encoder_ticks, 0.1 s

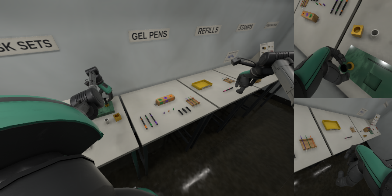R joints 81 -5 -21 26 14 -68 9, 728 -93 267, 0 -1 -100, 100 9 0, 26, tips 16 19 107, 16 76 108, 6 43 75, -10 40 66, -22 39 60. L joints 52 40 46 35 -1 -102 -113, 377 666 95, -20 29 -94, -50 79 35, 35, tips 15 -22 124, 23 -72 125, 7 -71 125, -10 -41 64, -22 -40 57. Torso joints 360. Base. Head 35 38. Camera 84 50 579, 63 45 -63, 57 -82 -2
2972,1990,1810,2348,2208,1272,2154,26,16,19,107,16,76,108,6,43,75,-10,40,66,-22,39,60,2643,2507,2568,2442,2041,891,759,35,15,-22,124,23,-72,125,7,-71,125,-10,-41,64,-22,-40,57,360,0,0,2048,2446,2476

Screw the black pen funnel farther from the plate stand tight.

2971,1991,1810,2349,2209,1272,2154,27,16,18,107,16,76,108,6,43,74,-10,40,66,-21,39,60,2626,2488,2599,2486,2032,909,883,35,15,-22,124,23,-72,125,7,-71,125,-10,-41,65,-21,-40,58,360,0,0,2048,2446,2475
